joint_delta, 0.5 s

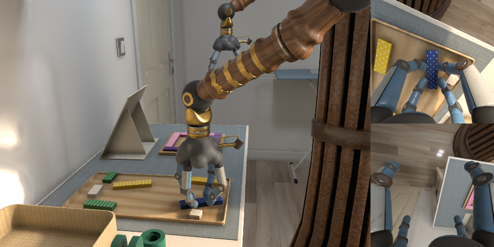R joints 44 78 -122 94 73 -60 -32, 635 -238 248, 0 0 -100, 0 100 0, 195, tips 0 -110 179, 109 0 179, 0 109 179, -109 0 179. L joints -24 -50 27 105 23 -60 7, 135 443 29, 0 0 -100, -97 -23 0, 42, tips 0 30 179, 31 0 179, 0 -31 179, -31 0 179. Torso joints 690. Base. Camera -465 1013 490, 72 -63 -29, -67 -74 -4

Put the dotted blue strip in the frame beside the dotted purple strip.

Rt500500500m500500500 L500500500500500500500478t500495499i493501498m500508497r507500499 B500500500
